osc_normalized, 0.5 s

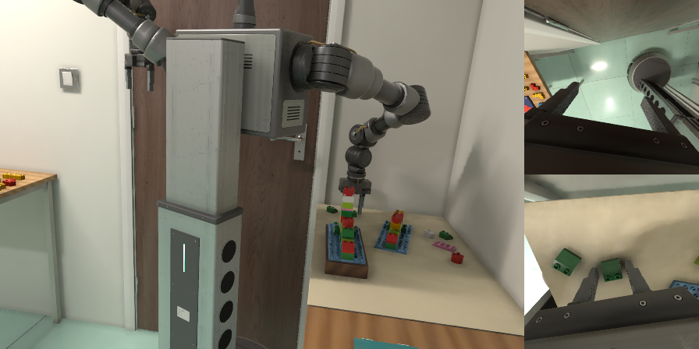R 496 -219 21, 0 0 -100, 55 -84 0, 47. L 140 545 426, 0 0 -100, 0 -100 0, 110. Base. Camera -896 -687 496, 82 52 -24, 55 -84 6

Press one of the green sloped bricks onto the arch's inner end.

[0.001, 0.000, -0.004, 0.000, 0.000, 0.000, 0.87, 0.000, 0.000, 0.000, 0.000, 0.000, 0.000, -1.00, 0.000, 0.000, 0.000]
